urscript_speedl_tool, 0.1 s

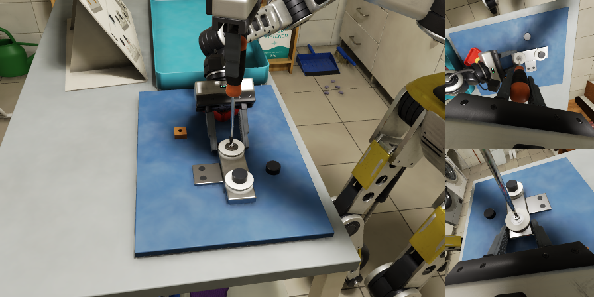R 25 498 597, 12 63 -77, -99 1 -15, 48. L 28 318 579, 0 100 -1, -27 -1 -96, 29. Camera 530, 2 65 76, 100 -2 0

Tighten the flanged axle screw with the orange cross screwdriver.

speedl(in_tool([0.000, 0.000, 0.000, 0.00, 0.00, 0.00]), a=5) # right
rq_move(168) # right
speedl(in_tool([-0.001, -0.005, 0.001, 0.01, 0.03, -1.95]), a=5) # left
rq_move(211) # left
